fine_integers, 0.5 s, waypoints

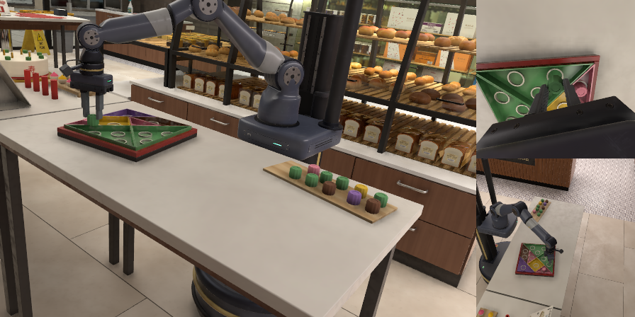R 611 -296 905, -1 0 -100, 41 -91 -1, 32. Base. Camera 1285 745 1269, -75 -55 -36, -62 78 11
61067,-29601,90458,-30698,-6501,124,3161,0,0,0

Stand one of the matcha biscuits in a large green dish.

61015,-29465,90464,-30706,-6501,116,2664,2,1,1
